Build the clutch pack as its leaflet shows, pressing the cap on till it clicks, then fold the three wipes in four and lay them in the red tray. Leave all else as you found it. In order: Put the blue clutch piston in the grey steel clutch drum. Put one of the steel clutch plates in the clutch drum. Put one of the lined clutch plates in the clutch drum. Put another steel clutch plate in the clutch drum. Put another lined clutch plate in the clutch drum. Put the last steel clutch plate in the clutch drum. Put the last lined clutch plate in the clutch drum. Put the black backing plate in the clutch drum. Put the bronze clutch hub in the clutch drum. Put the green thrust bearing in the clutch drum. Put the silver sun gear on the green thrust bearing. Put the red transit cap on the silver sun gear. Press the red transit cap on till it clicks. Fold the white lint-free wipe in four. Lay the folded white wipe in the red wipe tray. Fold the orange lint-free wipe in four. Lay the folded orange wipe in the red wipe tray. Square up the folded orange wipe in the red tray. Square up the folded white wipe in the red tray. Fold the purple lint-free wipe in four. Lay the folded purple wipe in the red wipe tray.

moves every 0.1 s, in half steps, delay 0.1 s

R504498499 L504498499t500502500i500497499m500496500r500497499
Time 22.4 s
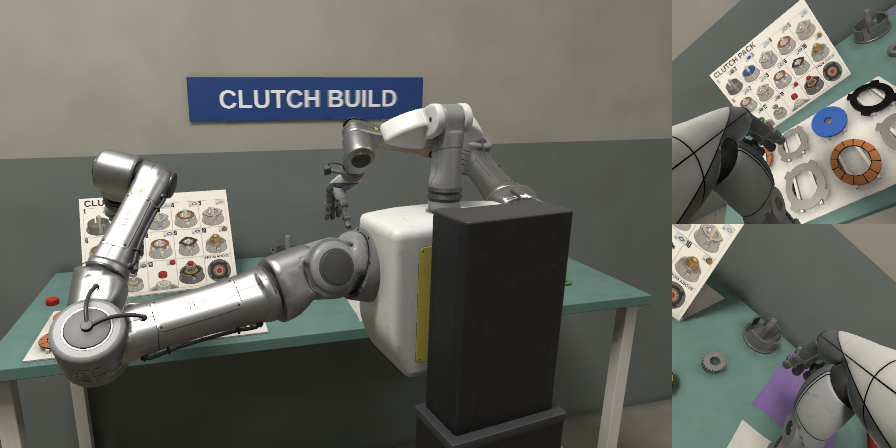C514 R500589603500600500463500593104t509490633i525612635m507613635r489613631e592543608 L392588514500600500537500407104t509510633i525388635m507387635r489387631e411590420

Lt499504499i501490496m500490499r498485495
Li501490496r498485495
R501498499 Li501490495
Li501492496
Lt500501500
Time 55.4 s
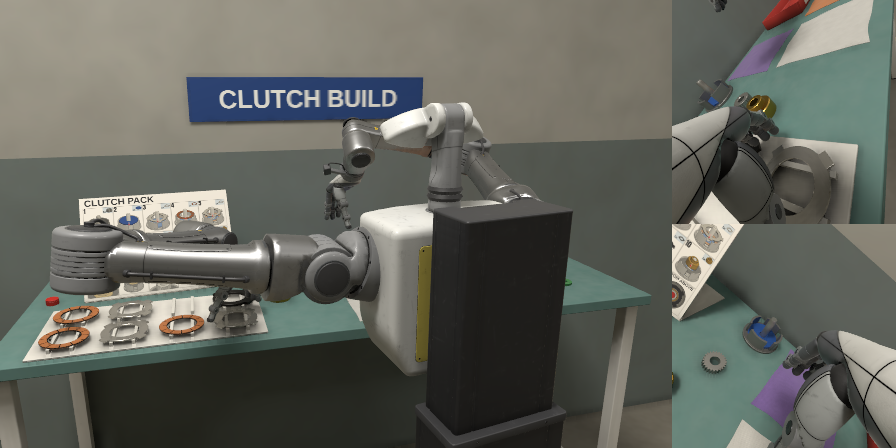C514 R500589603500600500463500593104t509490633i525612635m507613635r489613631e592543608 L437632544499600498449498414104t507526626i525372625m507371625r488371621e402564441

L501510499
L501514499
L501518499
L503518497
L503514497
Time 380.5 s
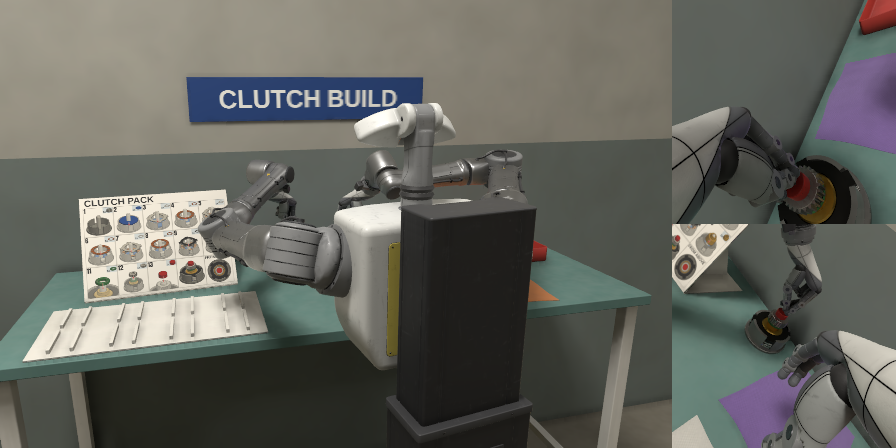C514 R510604628500600500433500574065t512510634i526592635m507592636r489544571e617555612 L458612665501600502456502410000t519449632i526444636m505460627r489453560e429587560

Lt500498498i499504499m501491506r499499498
L502514496t499506501i500500501m501488507
L502516496t499505500i501499501r500501502
L502518496r500502504
L500520497r501502505
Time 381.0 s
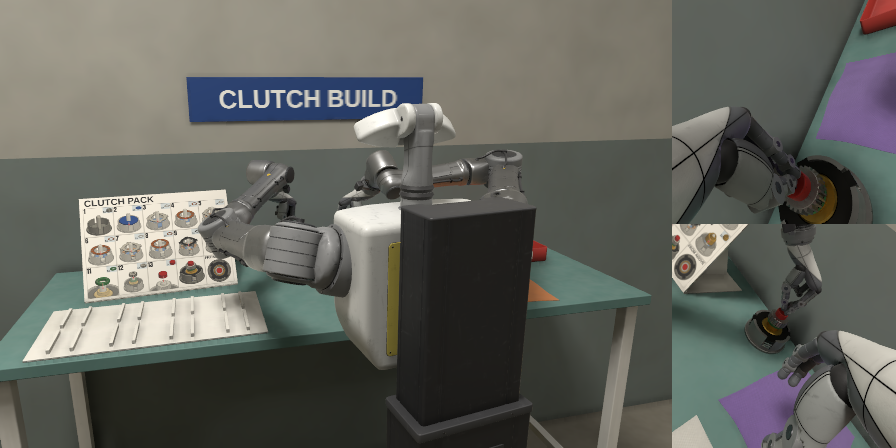C514 R510604628500600500433500574065t512510634i526592635m507592636r489544571e617555612 L458612665501600502456502410000t518454632i526446636m506454631r489453558e429587560

L502522496t500502500i501497501m500493504r500501504
Lr500501503
L500524494t500502500m500492504
hold
L499526496r500500501
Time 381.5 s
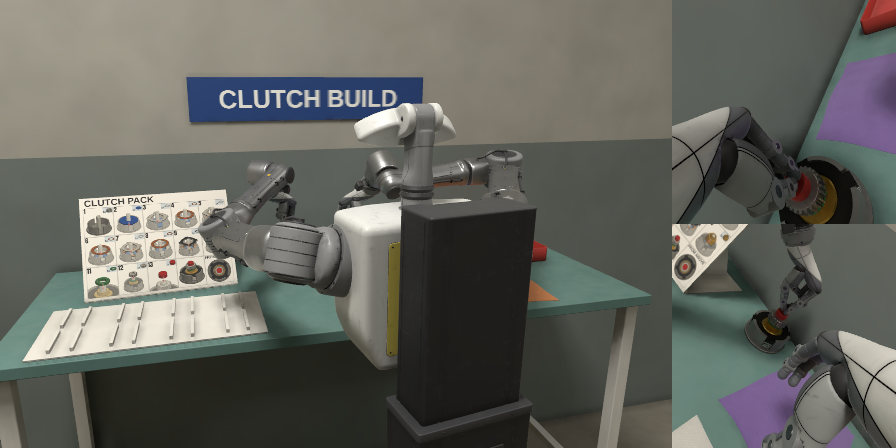C514 R511604628500600500433500574065t512510634i526592635m507592636r489544571e617555612 L458612665501600503456503410000t517457632i526447635m506448634r489455564e429587560

Lt502489496i500501499m500505497
Lt505474488i498508496m499512493
Lt505474487i498509495m499512493r500499497
L499524493t503485493i499505498m498506497
L500518492t501495497i499500500m497501499
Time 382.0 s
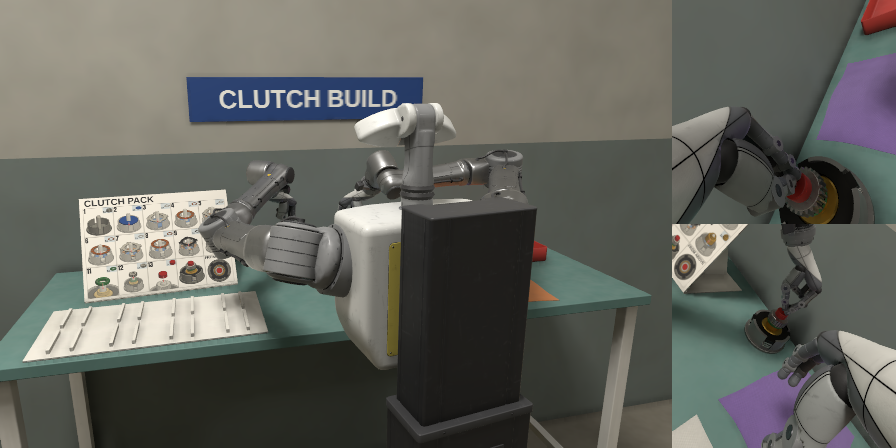C514 R511604628500600500433500574065t512510634i526592635m507592636r489544571e617556612 L458612666501600503456503410000t518452630i527447634m508450633r489455563e430587560

L500512492t499504501i500496502m498497502r500499497
L502506493t499506501i501496502m500496502
L500500494r500500501
L502494496t500501500i501497501m500499500r500501503
L502490496t504482493i498506497m499508495r500501504
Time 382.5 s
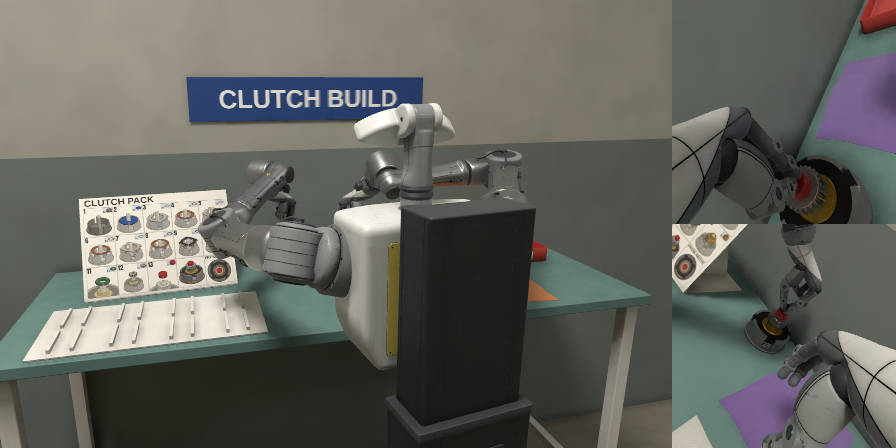C514 R510604628500600500433500574065t512510634i526592635m507592636r489544571e617555612 L458612665501600501456502410000t517458631i527445636m506446635r489454561e429586560

L502488496t507467484i495516491m499516490r500500501
Lt507466481i494518490m499516489r500499499
L500496497t497518505i498495502m502492505r500502508
Lt496520506
Lt497516505
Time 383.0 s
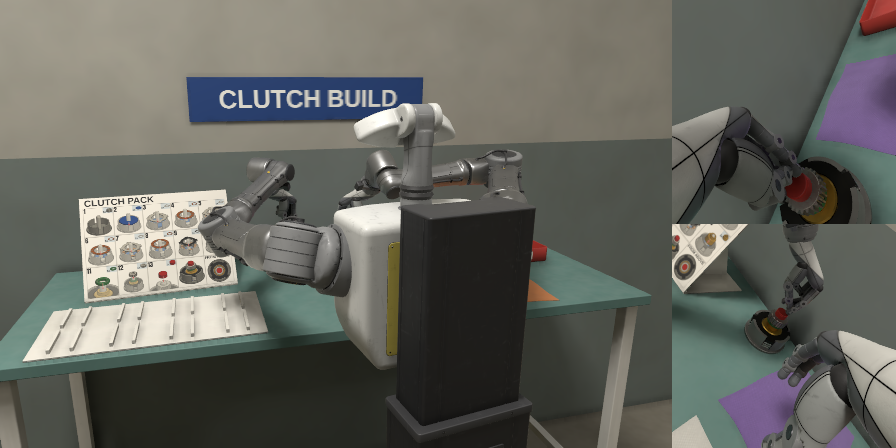C514 R510604628500600500433500574065t512510634i526592635m507592636r489544571e618555612 L458610665501600501456501410000t520445627i527442636m505459627r489455564e429585560

Lt498510503
Lt499508501i500490501m500488502
Lt499507501i500488501m500488501
Lt499508501i500488500m500487501
Lt498509501i499490499m500488500
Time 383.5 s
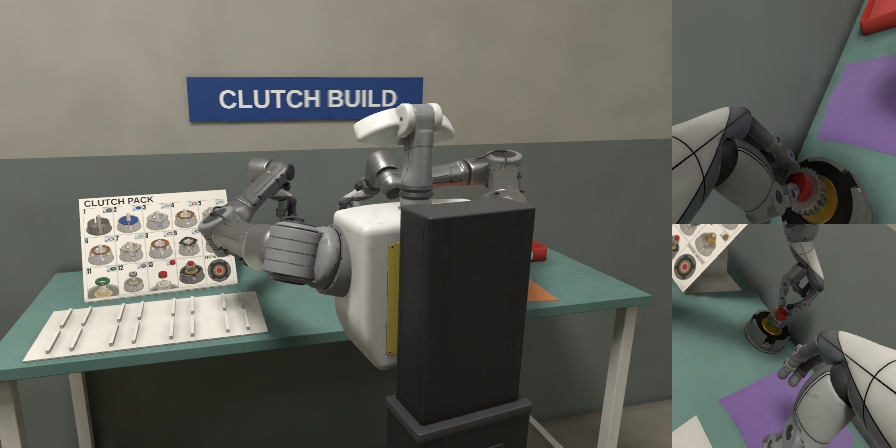C514 R510604628500600500433500574065t512510634i526592635m507592636r489544571e617555612 L458610665501600501456501410015t516466633i528432638m507437636r489457572e430585560

Lt498509500i499492498m500489499
Lt498510501i499491499m500489500
Li499493499m500492500
Lm500495500
hold
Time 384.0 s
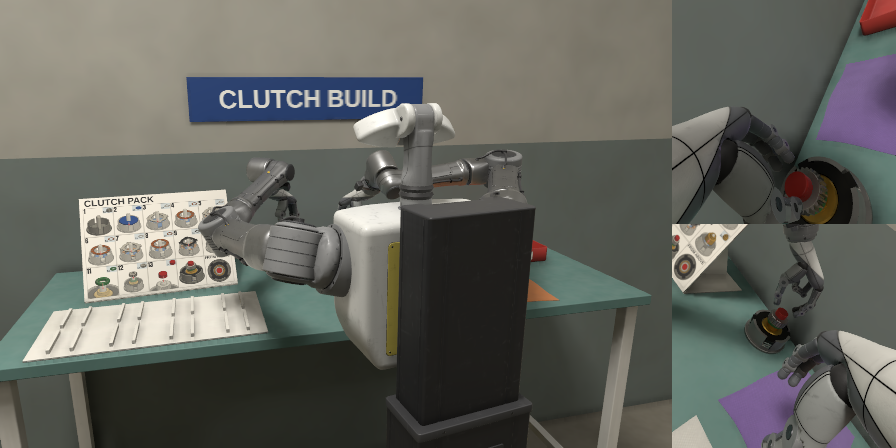C514 R510604628500600500433500574065t512510634i526592635m507592636r489544571e617555612 L458610665501600501456501410042t514479634i526420636m507421636r489457572e430585560

hold
Lt500499500i500501500
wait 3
L502502496
L503506497
L502510496
L502512496
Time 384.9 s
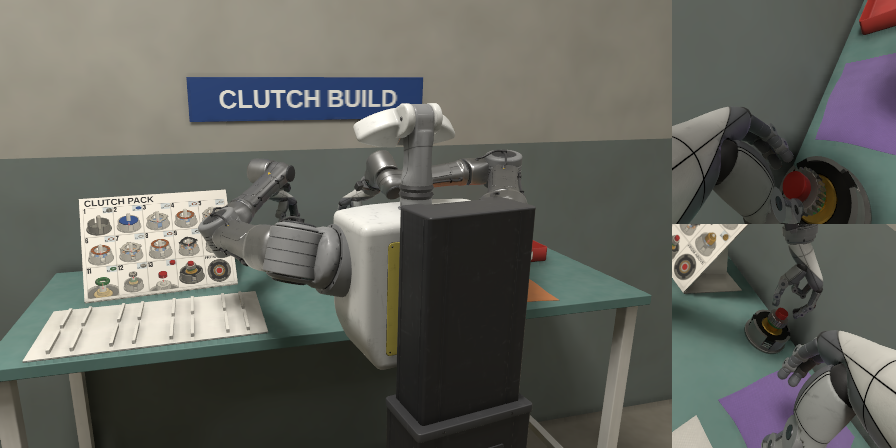C514 R510604628500600500433500574065t512510634i526592635m507592636r489544571e617555612 L459612665501600501456501410043t514479634i526420635m507419635r489457572e430586560

L500514497e503502503
L500512497
L499508496
L500506497
L500504497
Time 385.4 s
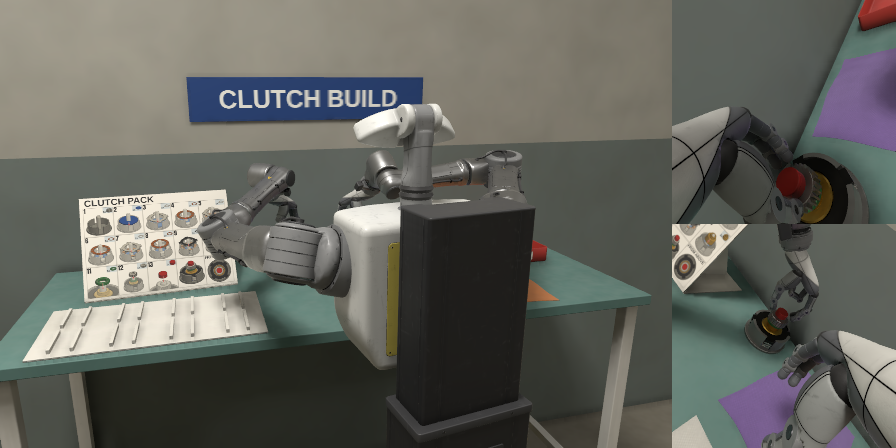C514 R510604628500600500433500574065t512510634i526592635m507592636r489544571e618555612 L459615665501600501456501410043t514479634i526420635m507419635r489457572e429588559

hold
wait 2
Lt501496500i500504500m500503500
Lt501495500i500505500m500505500
Lt501495500i500505500m500505500
Lt501496500i500505500m500505500
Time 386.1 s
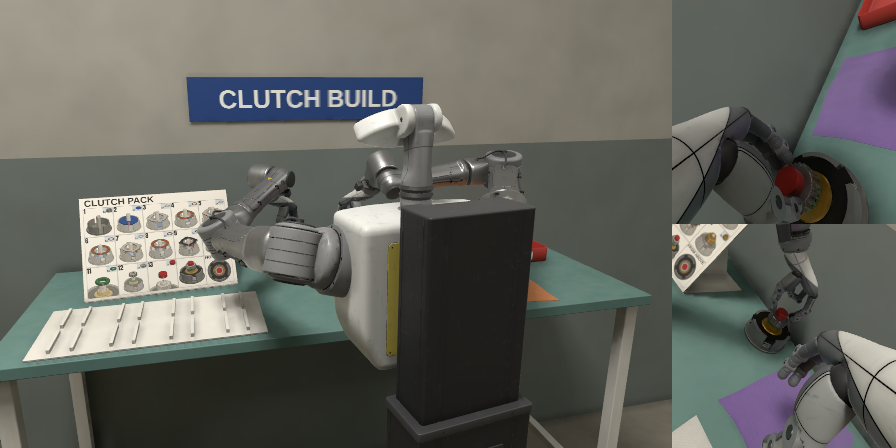C514 R510604628500600500433500574065t512510634i526592635m507592636r489544571e618555612 L459615665501600501456501410038t514476634i526423636m507422635r489457572e429588559

Lt501496500i500505500m500505500
Lt500501500i500505500m500505500
Lt500501500i500505500m500505500
Li500503500m500501500
Lt501494499i499502499m500502499r500500499
Lt501489498i499503498m500503498r500500497
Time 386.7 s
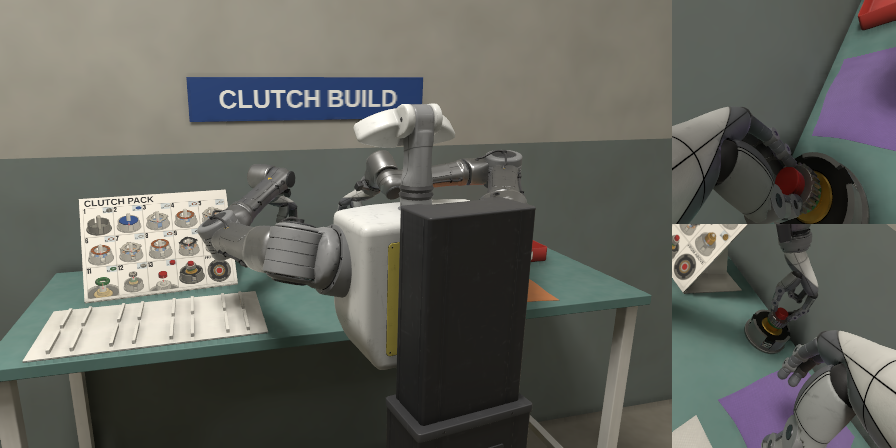C514 R510604628500600500433500574065t512510634i526592635m507592636r489544571e618555612 L459615665501600501456501410029t514475634i526430636m507429636r489457572e429588559

Lt501488497i499504498m500504498
Lt501490498i499505499m500505498r500500497
Lt500491498r500500497
Lt500491498r500500497
Lt500491498r500500497
Lt500491498r500499497
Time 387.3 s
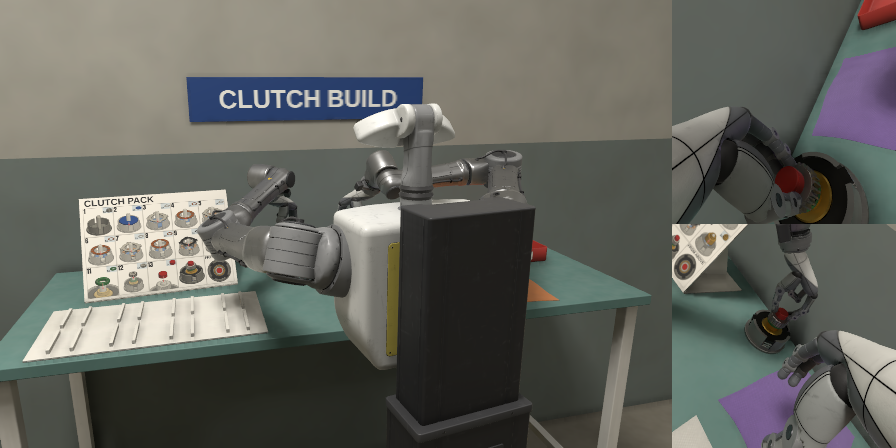C514 R510604628500600500433500574065t512510634i526592635m507592636r489544571e618555612 L459616665501600501456501410027t515472634i525430635m507429635r489457566e429588559

Lt500491498r500499497
Lt500491498r500499497
Lt500491498r500499497
Lt500491498
Lt500491498r500499499
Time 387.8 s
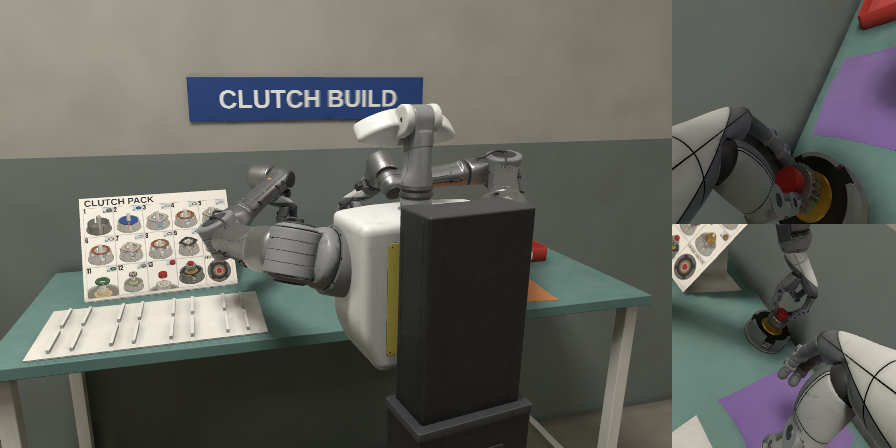C514 R510604628500600500433500574065t512510634i526592635m507592636r489544571e618555612 L459616665501600501456501410027t515472634i525430635m507429635r489455562e429588559

Lt500491498r500498499
L500496497t500491498
L500494497t500491498i500505499
Lt499490498
Lt499490498
L502492496t499490498
Lt499490498
L500492497t499490498
Lt499490498
Lt499490498
Lt499490498
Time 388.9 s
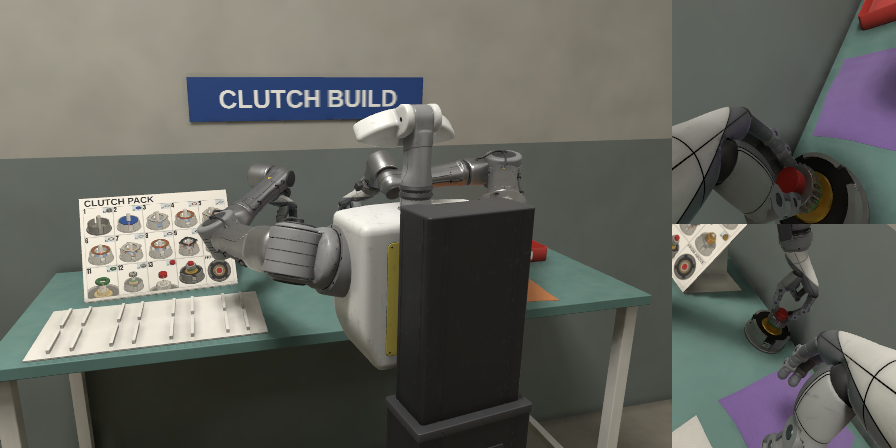C514 R510604628500600500433500574065t512510634i526592635m507592636r489544571e618555612 L459615665501600501456501410027t515473634i526430636m506429635r489453560e429587559

Lt499490498m499504499
Lt499490498
Lt500495499i499502499m500502499
L502496496t500500499i500499500m501500500
Lt500501500m501499500
Li500499500m500499500
L499498496t500501500i500499500m500499499
Lt500501500i500498500m500499500
Lt499504500i500495500m500495500r500500501
Lt499507500i500490500m500492500r500502505
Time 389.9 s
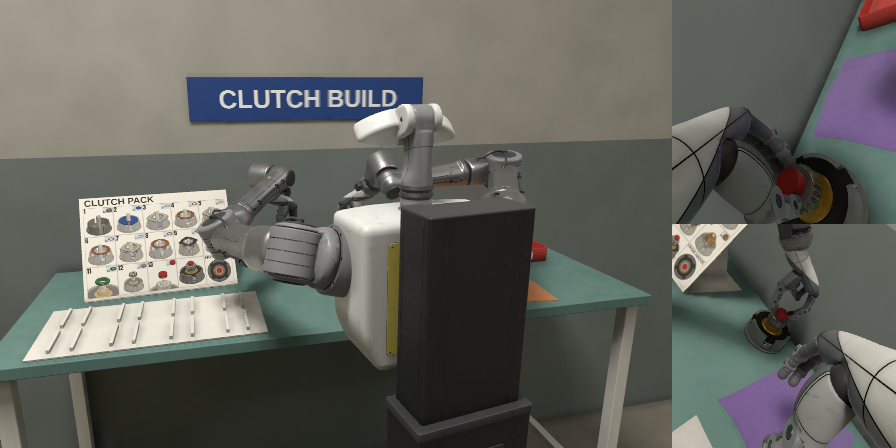C514 R510604628500600500433500574065t512510634i526592635m507592636r489544571e618555612 L459615665501600501456501410032t514475634i526428636m507427635r489453560e429587559

Lt499509500i500488500m500489500r500501505
Lt498510500i500488500m500489500r500501506
Lm500492500r500501505
Lt500503500r500501505
R500490497e496494501 L500490497r500502504e507490504
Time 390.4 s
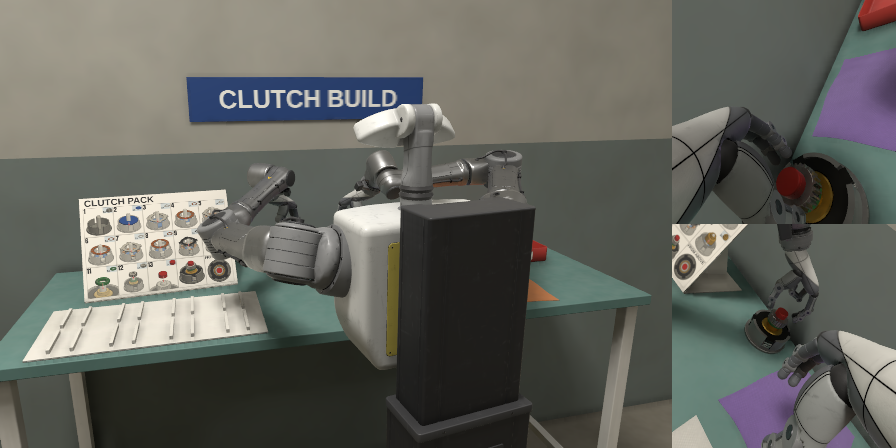C514 R510604628500600500433500574065t512510634i526592635m507592636r489544571e617555612 L459615665501600501456501410059t512487634i526412636m507412635r489455568e429587559

R500478497e496482501 L500478497e507478504
R500464497e497470503 L502464496e507464504
R500454497e496460501 L502454496e507456504
R500446497e496454501 L500446497e507450504
R500442497e497452500 L499442496e508448506
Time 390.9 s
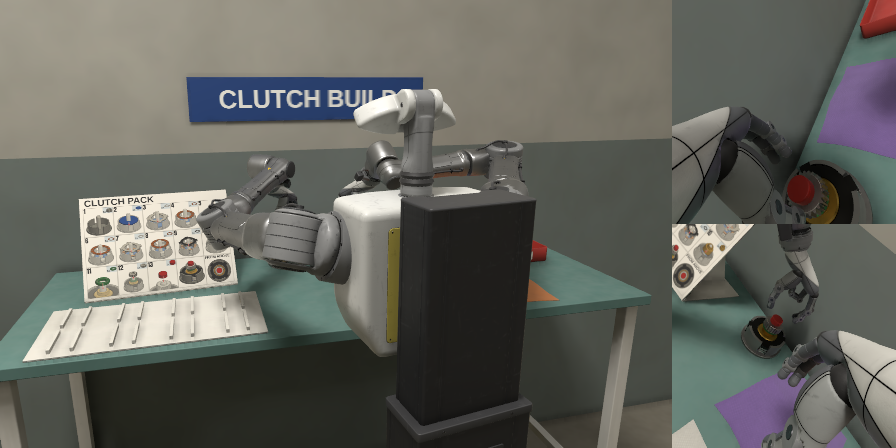C514 R510596628500600500433500574065t512510634i526592635m507592636r489544571e618549612 L459607665501600501456501410059t512487634i526412636m507411635r489457571e429581559

R500448497e496456501 L499446496e507450504
R500452497e496456501 L500450497e507452504
R500454497e496458501 L500454497e507454504
R500454497e496460501 L500454497e507454504
R500456497e496462501 L500456497e507456504
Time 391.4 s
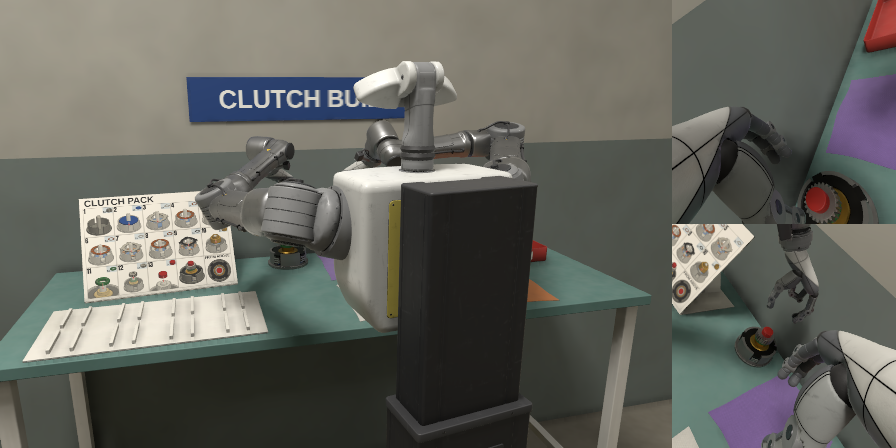C514 R510582628500600500433500574065t512510634i526592635m507592636r489544571e618536612 L459593665501600501456501410059t512487634i526412636m507411635r489457571e429568559

R500460497e496464501 L500460497e507460504
R500462497e496466501 L500460497e507462504
R499464499e496468501 L500462497e507464504
R499466499e494470503 L502466496e507466504
R499462496e496466504 L500462494e507464504
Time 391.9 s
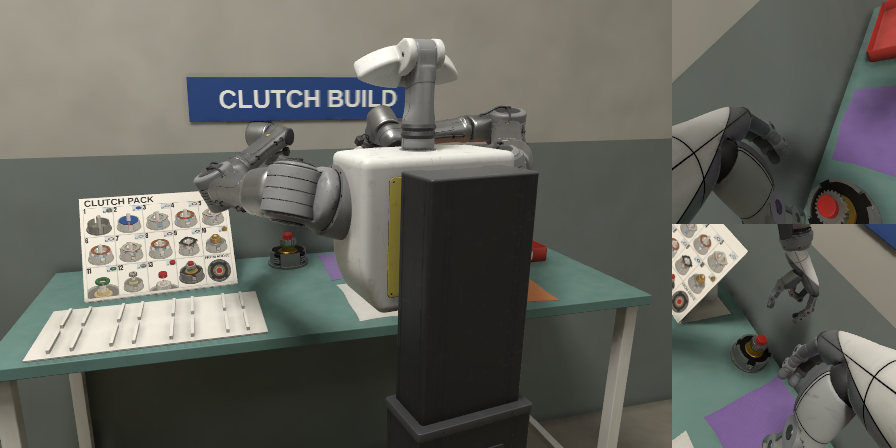C514 R510572628500600500433500574065t512510634i526592635m507592636r489544571e618524612 L459582665501600501456501410059t512487634i526412636m507411635r489457571e429556559

R499454496e497460503 L499454496e507456504
R502458496e497462503 L500458497e507456504
R500468497e497468503 L500468497e507462504
R500482497e496480504 L502482496e507476504
L500492497e507490504
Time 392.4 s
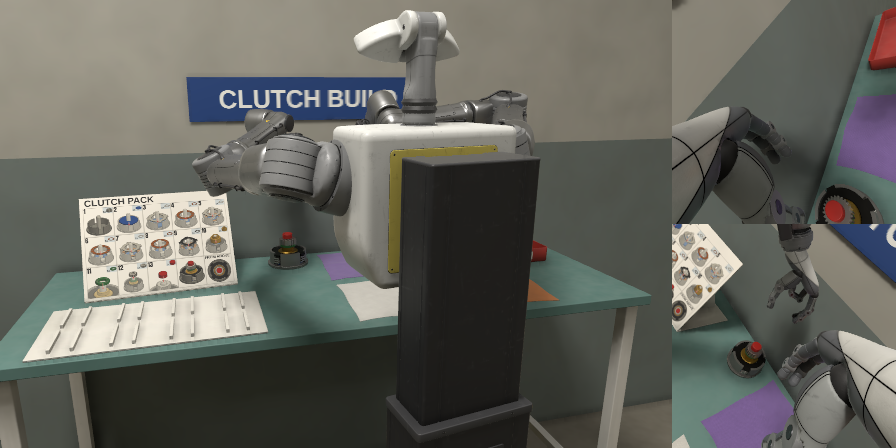C514 R510563628500600500433500575065t512510634i526592635m507592636r489544571e618514612 L459574665501600501456501410059t512487634i526412636m507411635r489457571e429546559

hold
hold
hold
L500496494
B500498499
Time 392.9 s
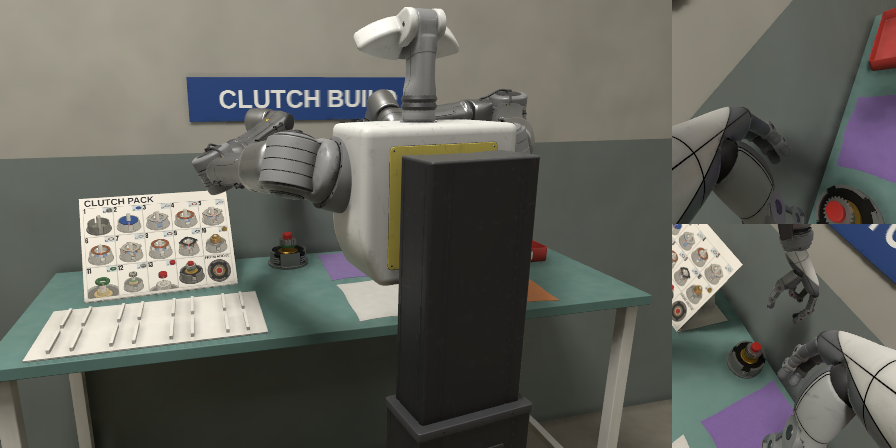C514 R510563628500600500433500574065t512510634i526592635m507592636r489544571e618514612 L459574665501600501456501410059t512487634i526412636m507411635r489457571e429546559

B498491497
B495479493
B492466489
B490455486
B488447483
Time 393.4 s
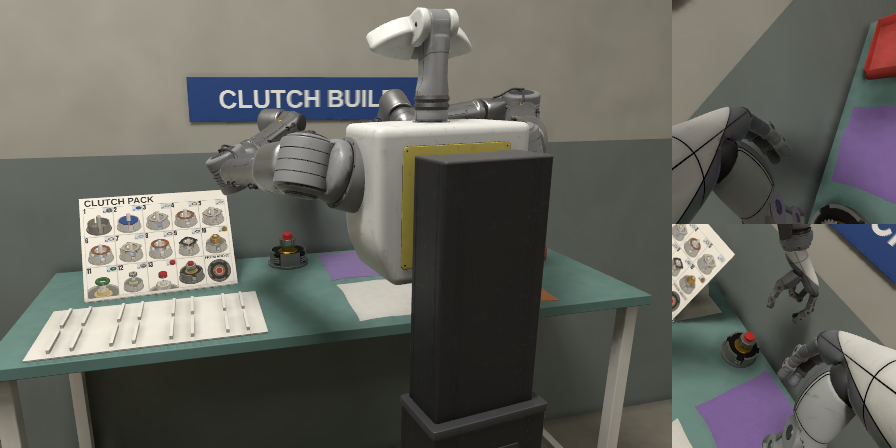C514 R528563631501600500436500577065t512510634i526592635m507592636r489544571e636514612 L477574669501600501453502412059t512487634i526412636m507411635r489457571e445546565

B487442481
B486439479
B486438479
B487441480
B488447483
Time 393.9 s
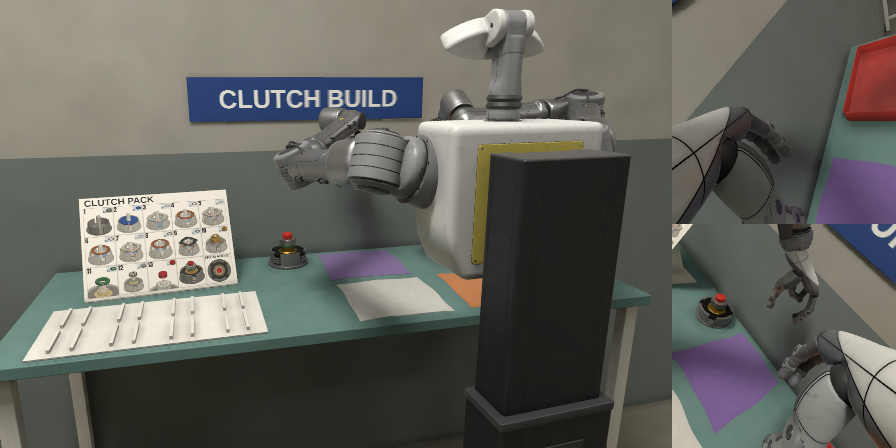C514 R572563636500600500441500581065t512510634i526592635m507592636r489544571e677514609 L525574678501600501447501415059t512487634i526412636m507411635r489457571e483546576

B489454485
B492464488
B495477492
B498490496
hold
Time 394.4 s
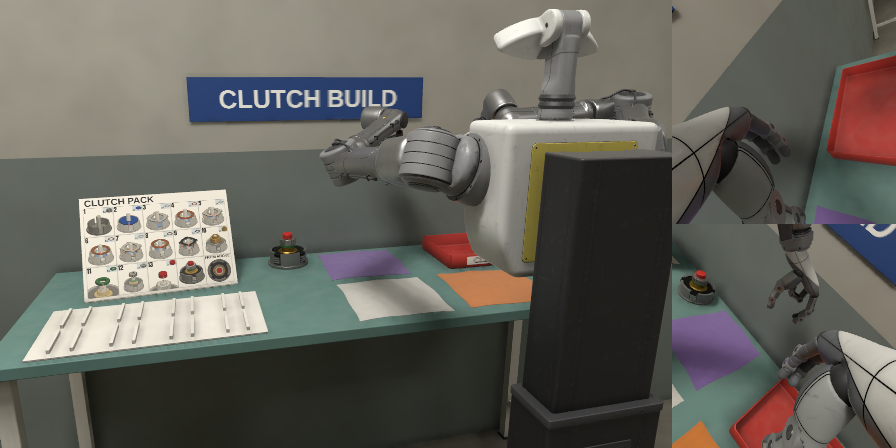C514 R595563637500600500444500583065t512510634i526592635m507592636r489544571e697514607 L549573681500600501443501418059t512487634i526412636m507411635r489457571e503546581

hold
hold
hold
hold
hold
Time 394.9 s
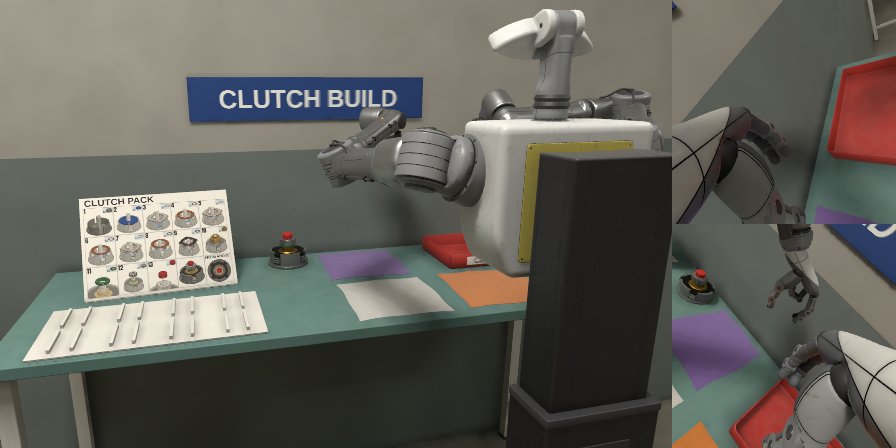C514 R595563637500600500445500583065t512510634i526592635m507592636r489544571e698514607 L549573681501600501443501418059t512487634i526412636m507411635r489457571e504546581

hold
hold
R497498497 L496500490500498500500t500503500i500497500m500497500
L495504483
R500500494 L491508473500494500500
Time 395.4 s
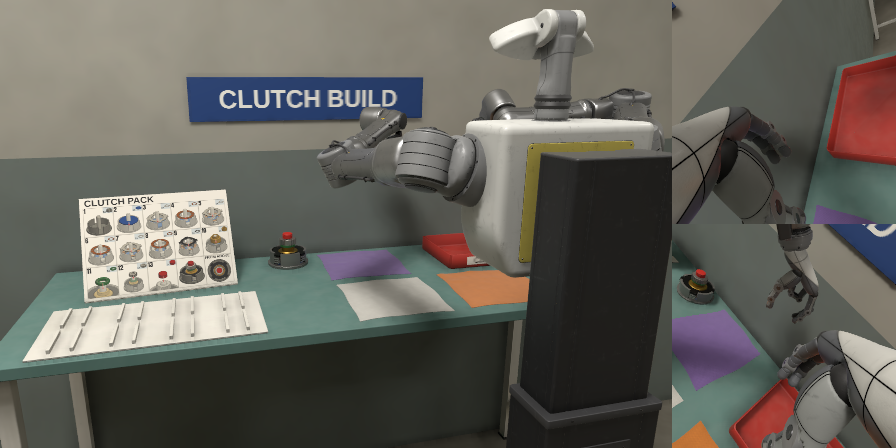C514 R594563638500600500444500583065t512510634i526592635m507592636r489544571e698514607 L548574681501600501444501417062t512488634i526410636m507410635r489457571e503546581

R496506490500502500500 L487514463500490500500
R492514486500504500500 L479520449500486500500
R489520480500504500500 L473526437500486500500
R486528474500506500500 L471530429499484499500
R482534470500506500500 L469532424499480499500
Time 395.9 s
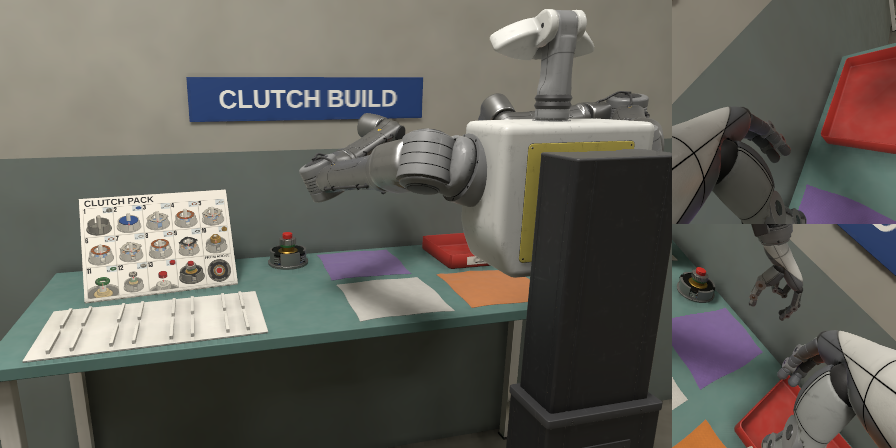C514 R593567635500600500447500585065t512510634i526592635m507592636r489544571e697516608 L543579669500600502453502412065t512490634i526409636m507409635r489457571e492554573

R481542466501508499500 L469534421499480499500
R480546464501510499500 L469536421497480500500
R480546461500510500500 L469536421497480500500
R480546461500508500500 L468534423497480500500
R481546463500508500500 L468534423499480501500
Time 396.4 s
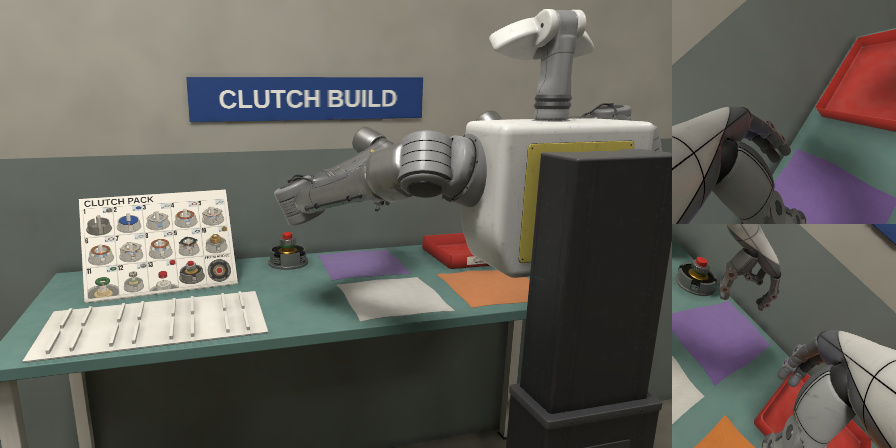C514 R587580625500600500454500589065t512510634i526592635m507592636r489544571e688526612 L534590647501600502473502404065t512490634i526409636m507409635r489457571e475567554

R481546463500508500500e463532513 L471534423499480501500
R481548463500510500500 L471536423497480500500
R480546461500510500500 L469536421497480500500e469522436
R480546461500508500500 L468534423499480501500
R481548463500508500500 L469534421499480501500
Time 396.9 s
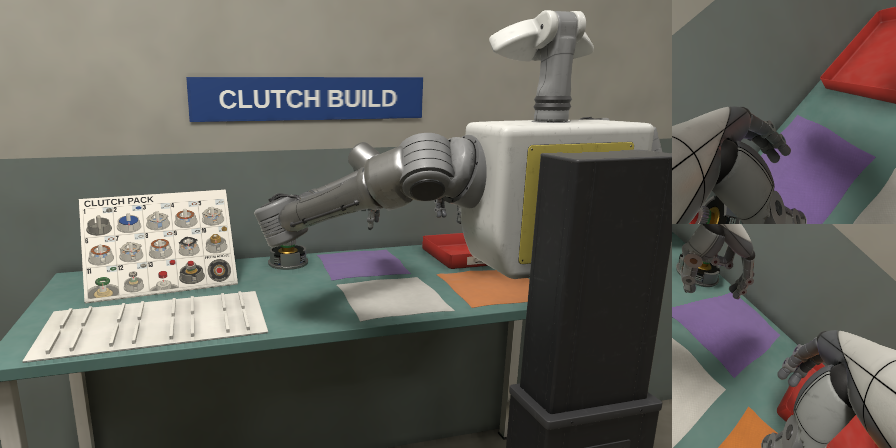C514 R582591616500600500461500592065t512510634i526592635m507592636r489544571e679533615 L526598628500600502489502401065t512490634i526409636m507409635r489457571e468574540

R481548463501510501500 L471536423497480500500
R481546463500510500500 L472536424499482499500
R481546463501508499500 L471536423499480501500
R481546463501508499500 L471534423499480501500
R482546464500508500500 L472536424497480500500
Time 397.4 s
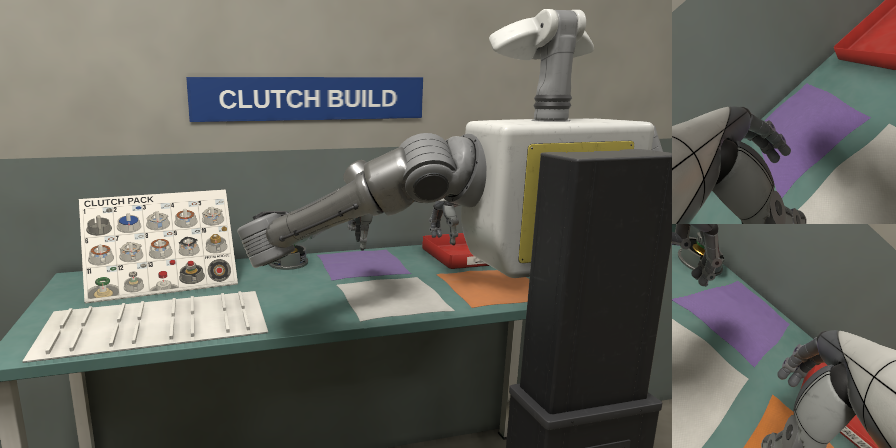C514 R576605606500600501470499595065t512510634i526592635m507592636r489544571e665548616 L517608606500600502510502400065t512490634i526409636m507409635r489457571e461581516

R482548467500508500500e459542495 L473540426497482500500
R482550470501508501500e459540492 L479546429499484501500
R479552473501506501500e461540491 L485554435499486501500
R479554478500504500500 L496560446
R481552483 L504562460499496501500
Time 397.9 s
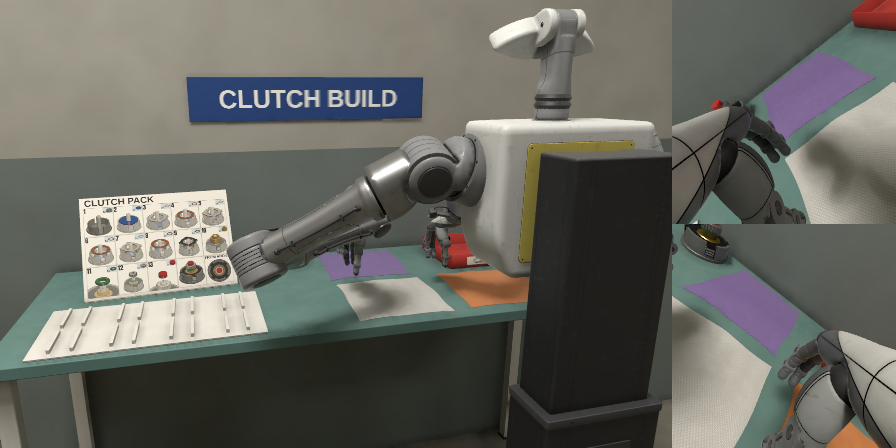C514 R570619599500600501476499597065t512510634i526592635m507592636r489544571e654560614 L511622589500600501523501403065t512490634i526409636m507409635r489457571e460586496

R480550488 L506554472
R482548493 L509544480500500500500
R486538494 L506528486
R489530494e485516493 L504516490
R493520496e490508496 L503506494
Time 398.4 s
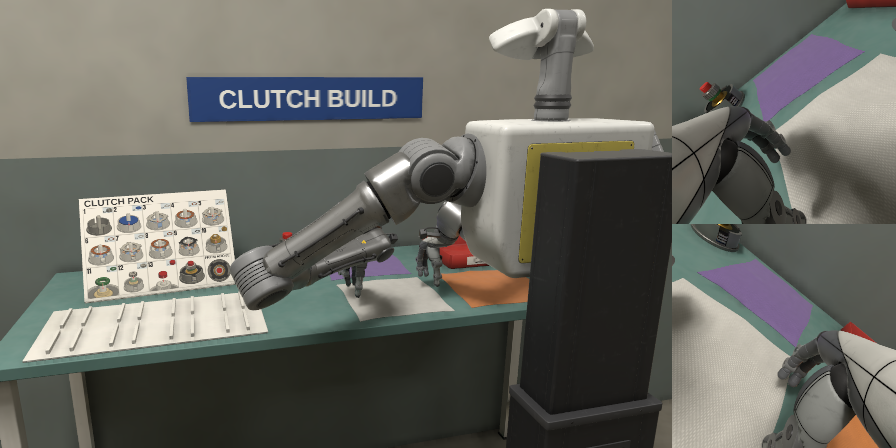C514 R565630597501600501476499597065t512510634i526592635m507592636r489544571e650567612 L512632584500600501523501403065t512490634i526409636m507409635r489457571e463590489

R497510497
hold
hold
hold
R501500499
hold
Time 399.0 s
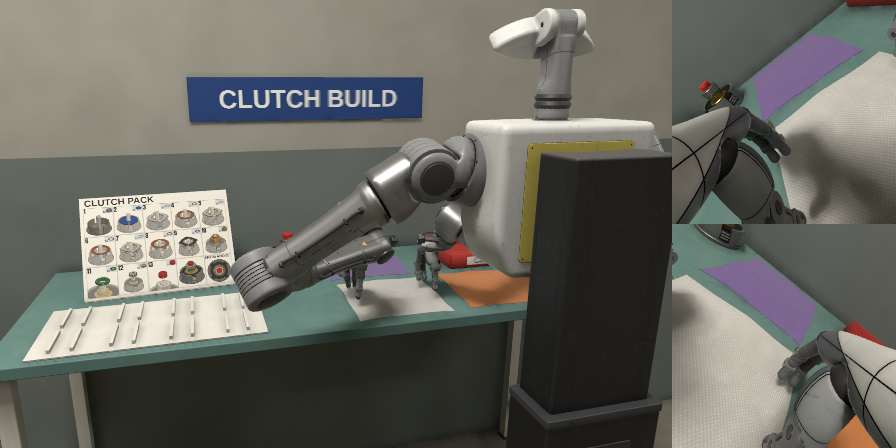C514 R564633597500600501476499597065t512510634i526592635m507592636r489544571e648568611 L512633584500600501523501403065t512490634i526409636m507409635r489457571e463591489

L504498502
L507498502
hold
hold
hold
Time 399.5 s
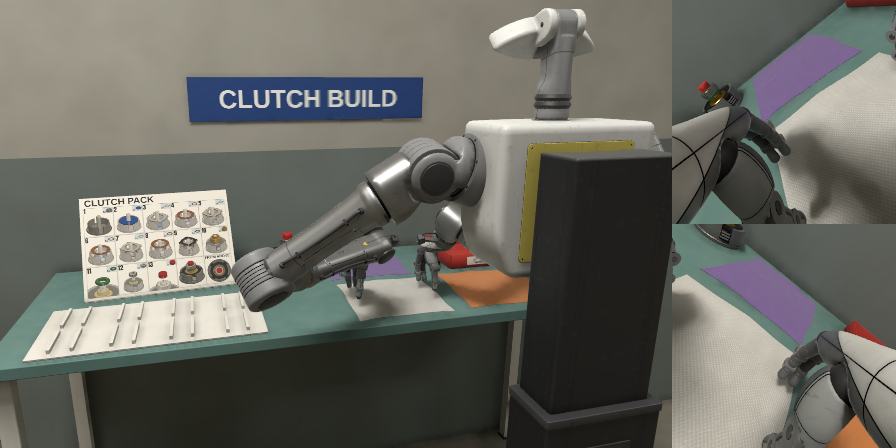C514 R564633597500600501476499597065t512510634i526592635m507592636r489544571e648568611 L513633584500600501523501403065t512490634i526409636m507409635r489457571e463591489

R506504497 L501504499
R507510499 L503510497
R507514499 L503512497
R504512499 L504512499
R501512499 L503512500
R501510499 L501512499
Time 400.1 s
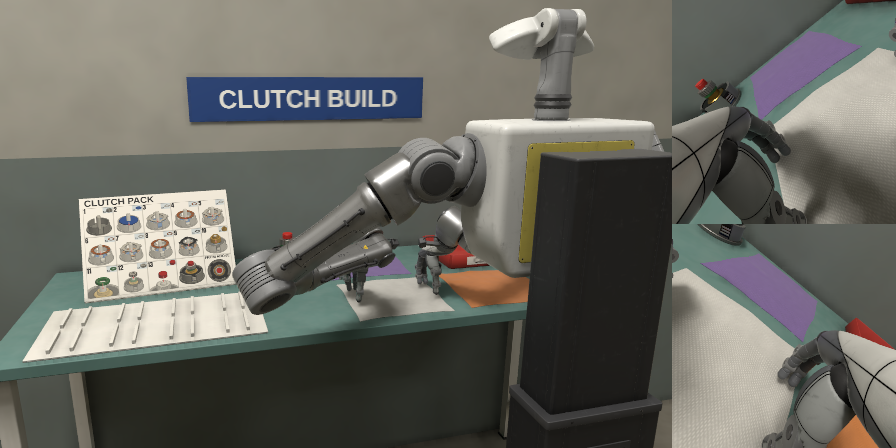C514 R565636597500600501476499597065t512510634i526592635m507592636r489544571e649570610 L513635584500600501523501403065t512490634i526409636m507409635r489457571e464593489

R503508497 L501508499
R504506499 L501504499
R503504500 L501502499
hold
R501500499
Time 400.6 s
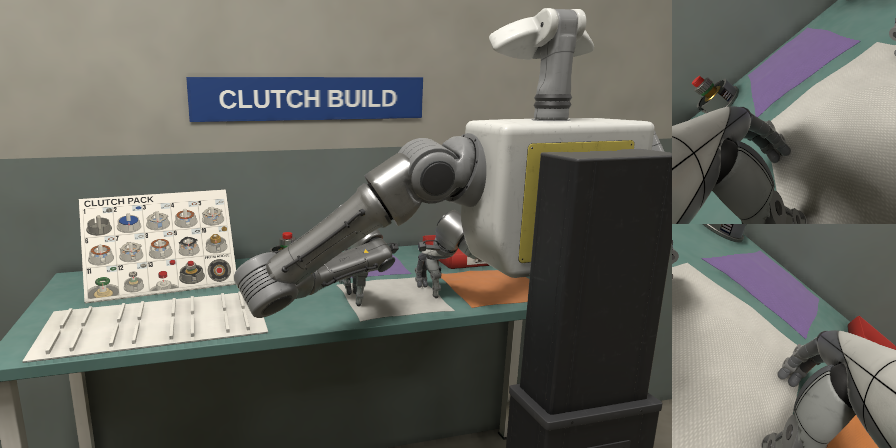C514 R565638597500600501476499597065t512510634i526592635m507592636r489544571e649572610 L513638584500600501523501403065t512490634i526409636m507409635r489457571e465594488

hold
hold
L503500500
hold
R501502499 L503500497
Rm499500500 L503502497
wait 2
Rt501503500i500496500m500497500 Lt501497500i500503500m500503500
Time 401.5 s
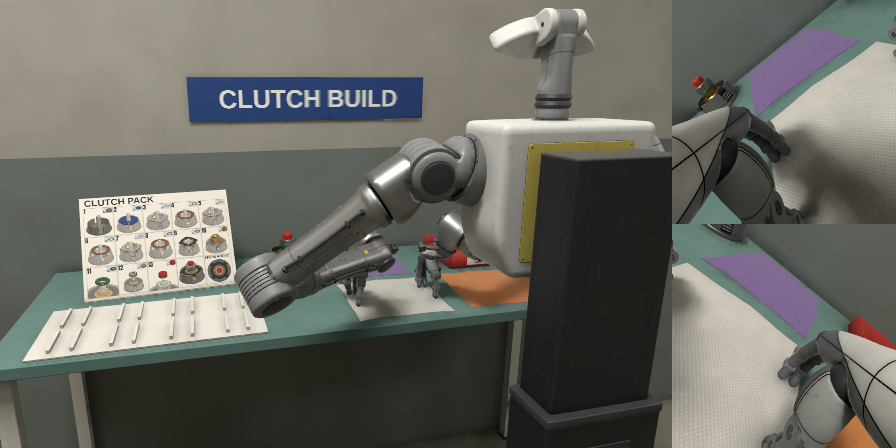C514 R565638597500600501476499597065t512510634i526592635m506591635r489544571e649572610 L513638584500600501523501403065t512490634i526409636m507408635r489457571e465594488

Rt501505500i500495500m500495500 Lt501495500i500505500m500505500
Ri500495500
Ri500495500m500495500 Li500505500m500505500
Rt501505500i500495500m500495500 Li499505500m500505500
Ri500495500m500495500 Li499505500m500505500
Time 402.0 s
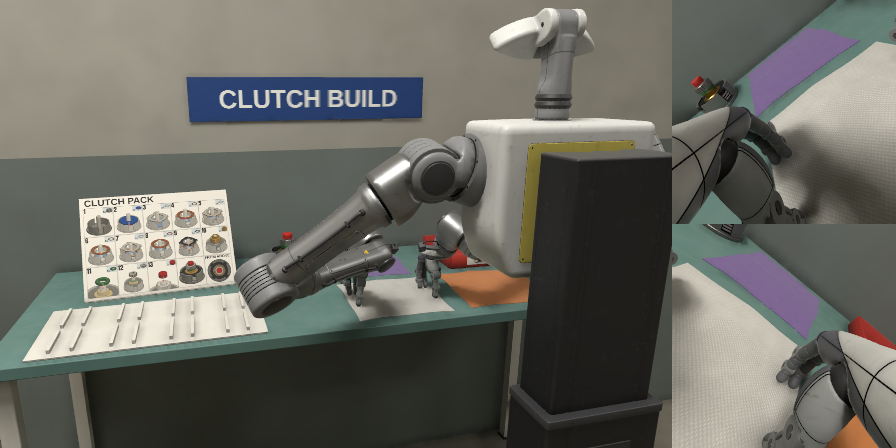C514 R565638597500600501476499597059t512512634i526585635m506589635r489544571e649572610 L513638584500600501523501403060t512489634i526414636m507413635r489457571e465594488

Rt501505500i500495500m500495500 Lt500500499i500505500m500505500
Rt501505500i500495500m500495500 Li500506500m500505500
Ri500495500m500495500 Lm500505500
Rt501505500i500495500m500495500 Lt500500501i500506500m500505500
Rt501505500i500495500m500494500 Li500507500m500505500
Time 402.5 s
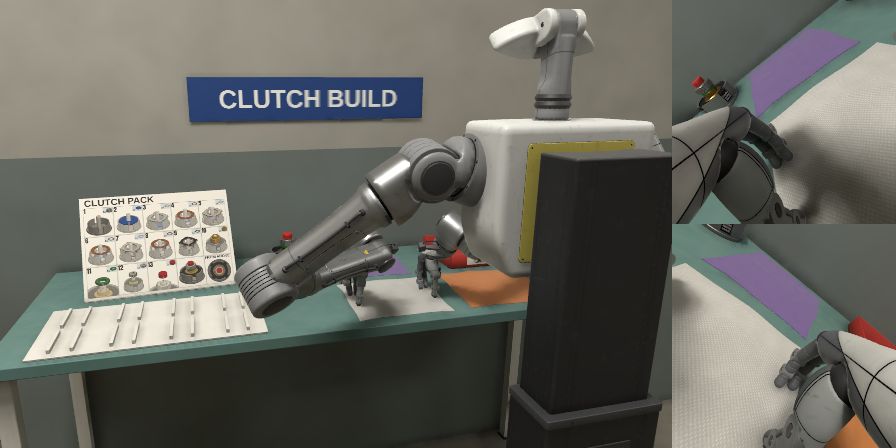C514 R565638597500600501476499597050t513515634i526577635m506586636r489544571e649572610 L513638584500600502523502403054t512489633i526418636m507419635r489457571e465594488

Rt501505500i500495500 Lm500505500
Rt501505500i500495500m500494500 Li500508499m500505500
Rt501505500i500495500m500494499 Li500508499m500505500
Rt501506500i500495500m500498499 Li500507500m500506500
Rt501506500i500495500 Li500505500m500506500
